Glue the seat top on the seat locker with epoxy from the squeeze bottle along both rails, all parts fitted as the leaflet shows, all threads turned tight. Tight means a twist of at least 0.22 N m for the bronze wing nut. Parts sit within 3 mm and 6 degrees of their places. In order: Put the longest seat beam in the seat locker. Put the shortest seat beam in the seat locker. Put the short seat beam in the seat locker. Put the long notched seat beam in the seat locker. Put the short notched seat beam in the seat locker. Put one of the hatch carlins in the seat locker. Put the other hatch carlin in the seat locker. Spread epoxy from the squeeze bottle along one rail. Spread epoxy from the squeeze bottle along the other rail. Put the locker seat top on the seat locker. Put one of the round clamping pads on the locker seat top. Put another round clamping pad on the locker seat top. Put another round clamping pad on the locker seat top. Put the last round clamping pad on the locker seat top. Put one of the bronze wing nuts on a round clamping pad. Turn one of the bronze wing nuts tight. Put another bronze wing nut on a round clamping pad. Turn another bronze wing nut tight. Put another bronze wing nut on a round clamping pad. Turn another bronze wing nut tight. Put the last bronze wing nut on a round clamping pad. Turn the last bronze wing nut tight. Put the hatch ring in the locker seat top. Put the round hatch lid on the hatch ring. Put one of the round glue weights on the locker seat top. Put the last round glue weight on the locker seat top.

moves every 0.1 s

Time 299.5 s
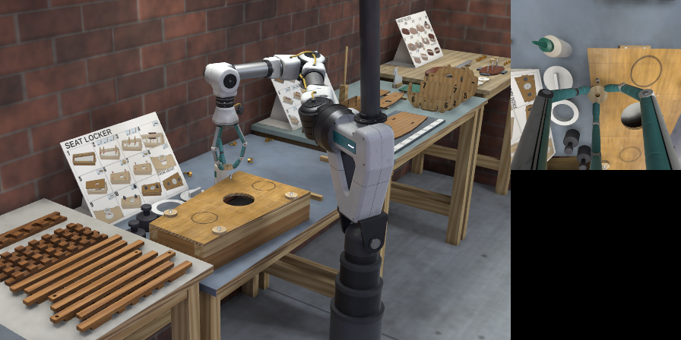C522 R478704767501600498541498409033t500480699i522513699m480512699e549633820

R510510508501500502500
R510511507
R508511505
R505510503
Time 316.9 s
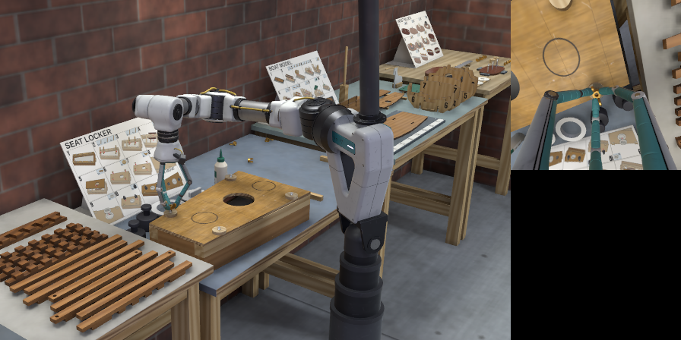C522 R439709699500600500400500492013t500488699i511507700m488506700e470656780

R501501500
R501502501
R501503500500501500500
R501503500500508500500
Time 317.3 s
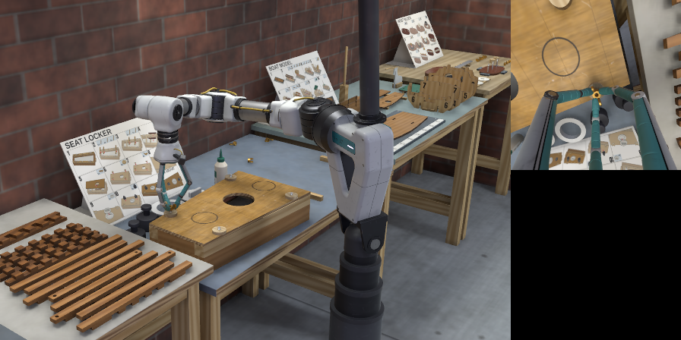C522 R439710700500600499400500492013t500488699i511507700m488506700e471657780

R501502499500518500500
R501501499500537500500
R501500499500555500500
R501500499500569500500
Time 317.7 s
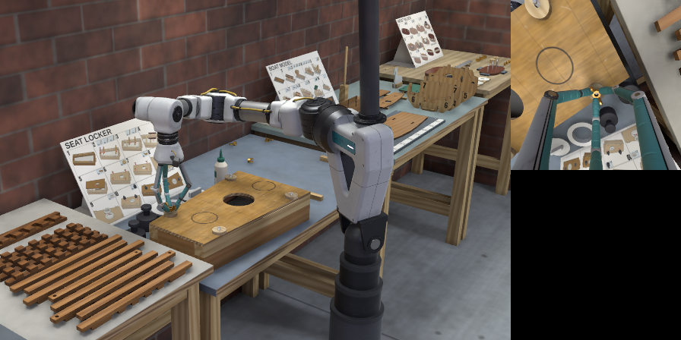C522 R439710700500600499402500522013t500488700i512507700m489507700e471657780

R501500499500575500500
R501500499500578500500
R501499499500575500500e501499501
R501497499500556500500
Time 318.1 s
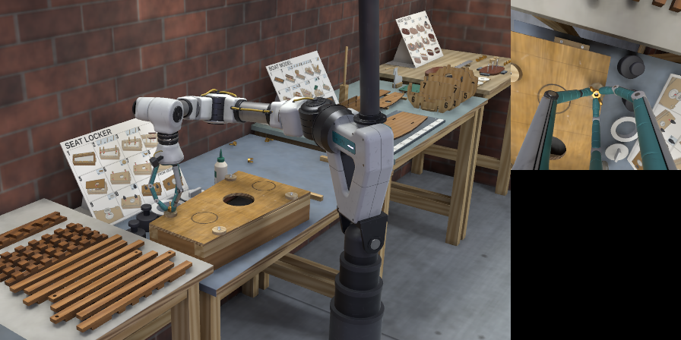C522 R439711699500600499448501585013t500488699i512507700m489507700e471658780

R501496499500534500500
R501495499
hold
hold
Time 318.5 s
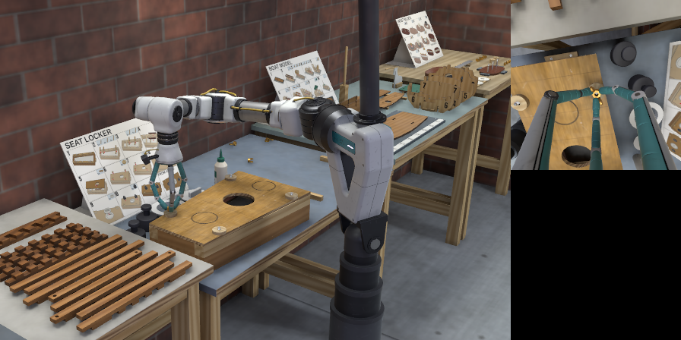C522 R439710699500600499474501597013t500488700i512507700m489507700e471657780

hold
hold
R501497502501514501500t500501500i496499499m503498499
R501497504501529501500t500499500i500499500m500499500
R502497505501542500500i501500500m499501500
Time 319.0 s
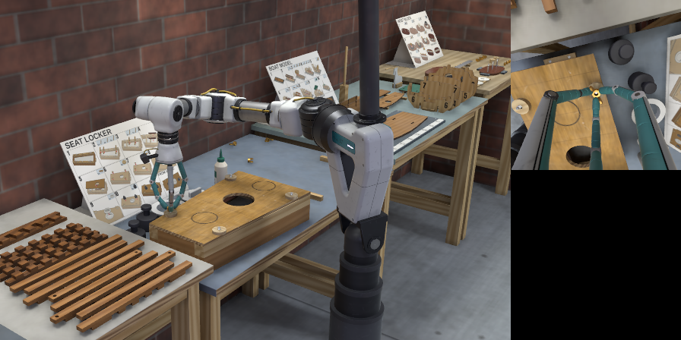C522 R439710700500600500485500599015t500486700i513507700m489507700e471657780

R503498505501548500500t500501499i500501500m500501500
R503498504500550500500t500502499i501501500m499501500
R505498504500550500500
R506498504500550500500t500498499i505503500m494503500
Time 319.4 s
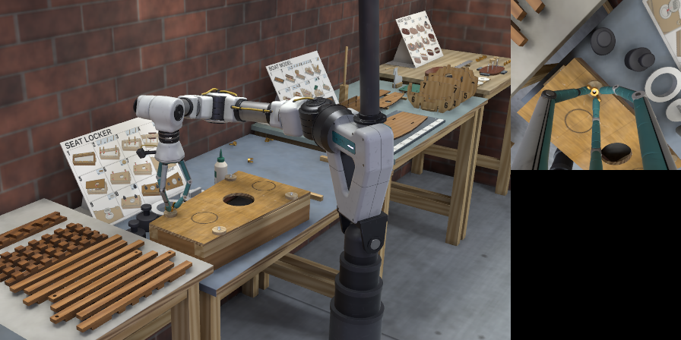C522 R440709701500600500534500594019t500482701i513507700m488507700e471658781

R507498503501550500500t500501499i502502500m497502500
R507498502501550500500t500497498i506504500m494503500
R507498500501551500500t500492498i509505500m491505500e501498502
R506498498500551500500t500491498m491505500
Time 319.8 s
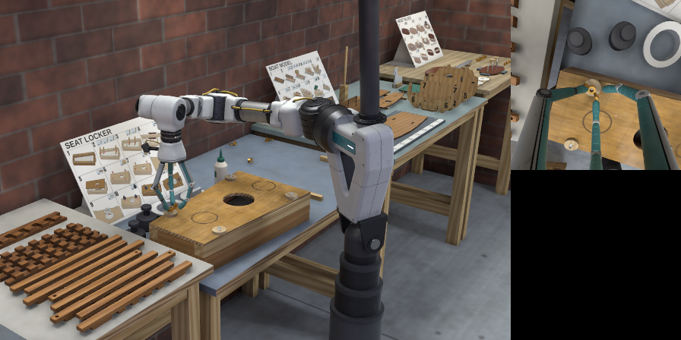C522 R442709701500600501577500564035t500474699i520512700m481512700e472658781

R505497496500551500500t500492499
R503497495500550500500i502501499
R502498494500550500500
R502498494500550500500t500500501
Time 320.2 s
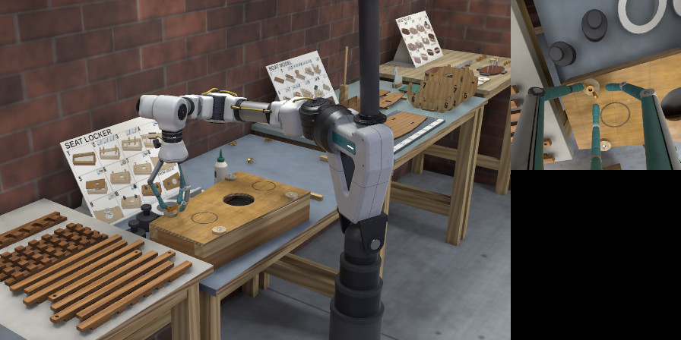C522 R443709700500600500599500516048t500467698i525515699m475515700e471658781

R502499494500550500500t500501500
R503499497500550500500t500502500
R505499500500550500500
R508499500500550500500t500503500
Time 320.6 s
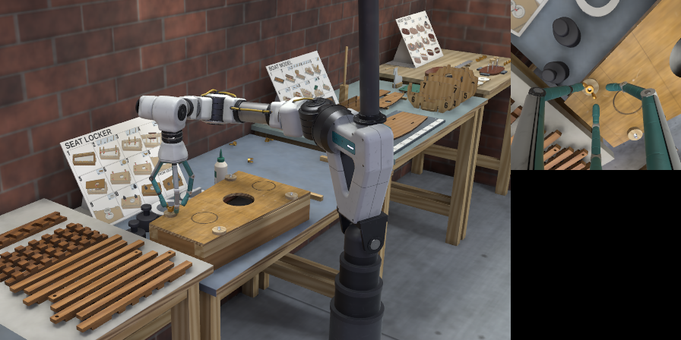C522 R443709699500600500593500464048t500467699i526515699m475515700e470658780

R511499497500550500500t500504500e502499503
R512499491500550499500
R511499485500550499500t500504500
R506499479500550499500
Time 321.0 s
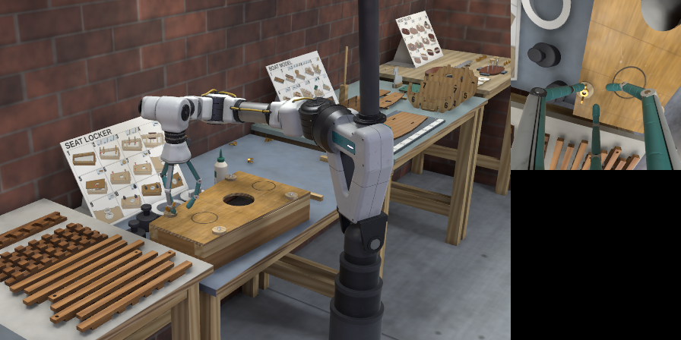C522 R445709697501600500563500422048t500468699i526515699m475515700e470658779

R500499476500550500500t500505500
R490499475500550500500
R485498477500543500500t500506500
R492494484500512500500
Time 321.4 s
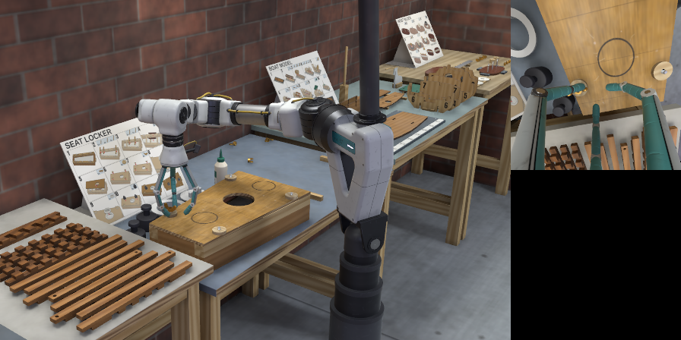C522 R444709691501600500515500401048t500468700i526515699m475515700e466659773

R504490493500475500500t500506499
R515486502499444501500t500506499e504485509
R519484509499428501500e508482516
R514487518499423500500t500501499e512483522
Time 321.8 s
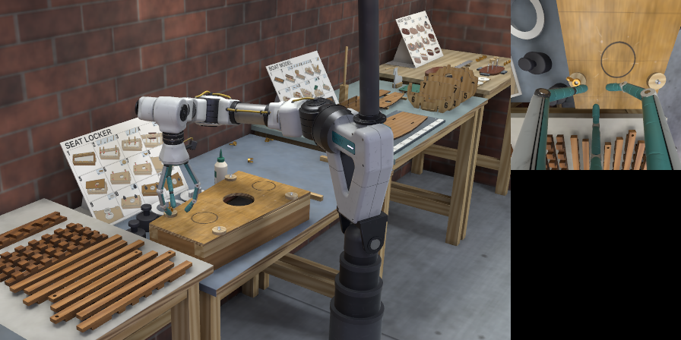C522 R445706690501600500550500413043t500475699i526515699m475515700e466656773

R507490525500421500500t500497500
R496494528500421500500t500496500
R488497527500421500500
R480498522500421500500t500498500
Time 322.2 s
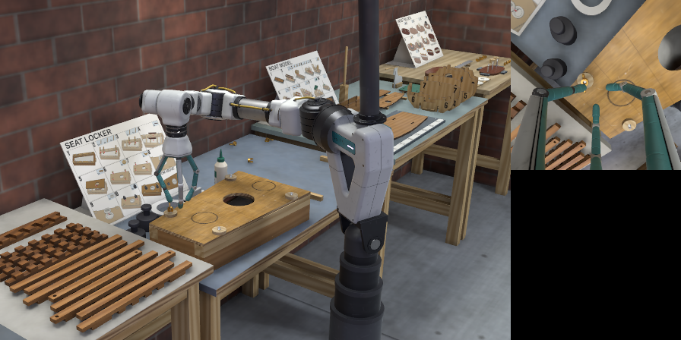C522 R446704698501600500598499479046t500471699i526515699m475515700e470654779

R475499517501421500500
R472499510500420501500
R472499504500420501500e498498497
R473499496500420501500e494497491
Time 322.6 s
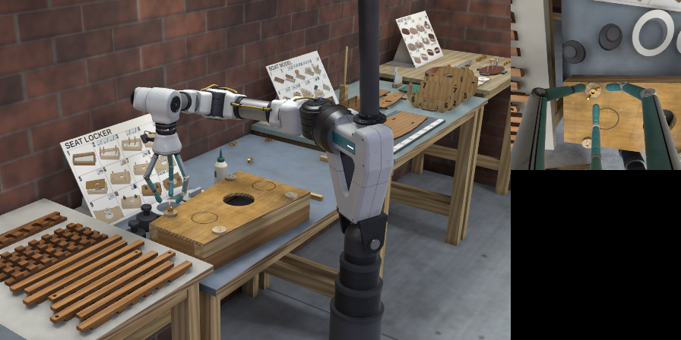C522 R437704702501600500581499558046t500470699i526515699m475515700e470654780

R476498490500421501500
R481498484500421501500
R487498481500421501500
R497499481500420501500
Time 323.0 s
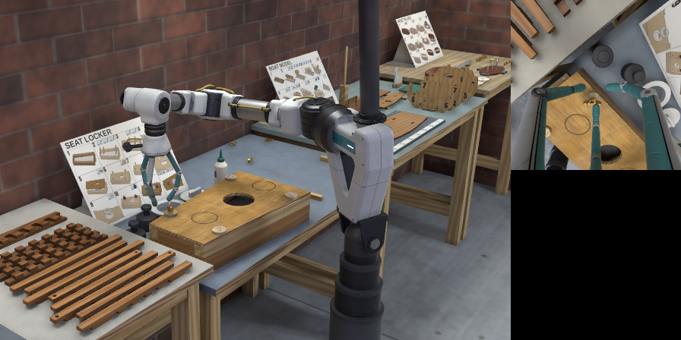C522 R430704698500600500511500599046t500470699i526515699m475515700e467654776

R506501483500420501500
R514504488500420500500
R518508492500421500500
R520511496500421500500
